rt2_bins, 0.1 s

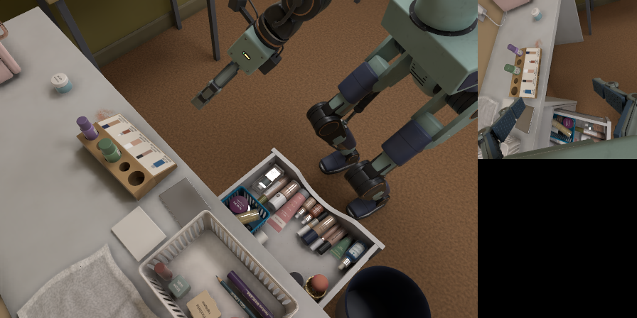R 589 -35 362, 54 -28 -79, -72 -64 -27, 138. Base. Camera 717 458 921, -17 -47 -86, -92 38 -3

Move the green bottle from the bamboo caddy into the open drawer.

0 131 128 127 126 127 132 0 128 128 128
